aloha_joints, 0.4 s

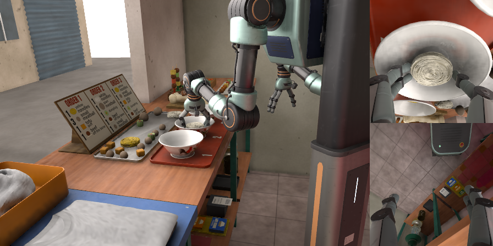R joints -2 -4 117 -4 -114 -92, 389 -223 917, 0 0 -100, 0 100 0, 126, tips 0 -75 146, 12 74 147, -12 74 147. L joints -3 4 111 12 -90 -113, 466 221 898, 31 -14 -94, 43 90 0, 78, tips 0 49 146, 12 -46 147, -12 -46 147. Torso joints 821. Base. Camera -707 861 1380, 84 -42 -33, -47 -88 -5
[-0.054, 0.071, 1.942, 0.211, -1.564, -1.968, 0.62, 0.000, 0.049, 0.146, 0.012, -0.046, 0.147, -0.012, -0.046, 0.147, -0.038, -0.069, 2.034, -0.076, -1.995, -1.605, 1.00, 0.000, -0.075, 0.146, 0.012, 0.074, 0.147, -0.012, 0.074, 0.147, 0.821, 0.000, 0.000, 0.000]

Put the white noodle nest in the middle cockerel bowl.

[-0.055, 0.070, 1.933, 0.210, -1.555, -1.970, 0.66, 0.000, 0.051, 0.146, 0.012, -0.050, 0.147, -0.012, -0.049, 0.147, -0.039, -0.069, 2.034, -0.075, -1.995, -1.605, 1.00, 0.000, -0.075, 0.146, 0.012, 0.074, 0.147, -0.012, 0.074, 0.147, 0.821, 0.000, 0.000, 0.000]
